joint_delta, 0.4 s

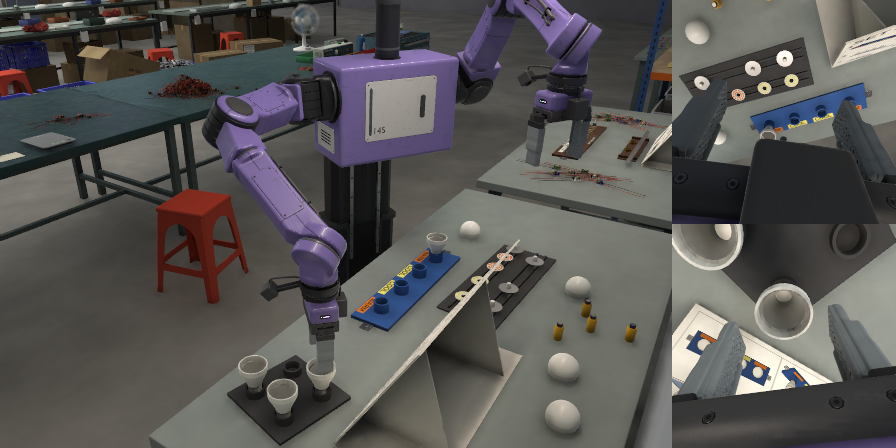R joints 101 53 51 75 -55 -74 -40, 560 -404 113, 0 -1 -100, -98 22 0, 72. L joints 147 -7 19 71 22 -91 48, 559 88 417, 0 0 -100, 0 -100 0, 94. Torso joints 836. Base. Camera 1333 -717 770, -82 37 -43, 41 91 -1

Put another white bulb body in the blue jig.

R452475494466490556473500 L501500500502500501500500 B500500500
